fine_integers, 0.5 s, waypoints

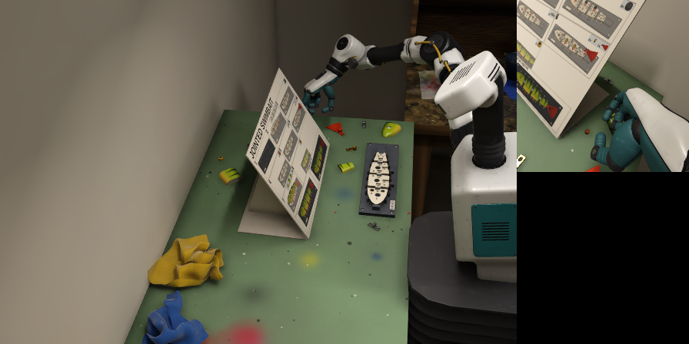R 490 -525 74, -6 34 -94, 93 36 7, 10, tips 17 29 106, 18 65 108, 6 43 74, -10 40 66, -21 39 60. Base. Camera 254 1165 1226, 20 -75 -63, -98 -21 -5
48964,-52538,7371,-16110,-23788,-3620,1022,1735,2891,10623,1782,6508,10810,594,4319,7435,-1012,4028,6579,-2147,3916,5961,0,0,0

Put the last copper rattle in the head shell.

50460,-51947,3766,-17349,-22746,-3857,1030,1733,2873,10625,1693,6553,10727,589,4324,7450,-1016,4026,6589,-2116,3920,5967,0,1,0
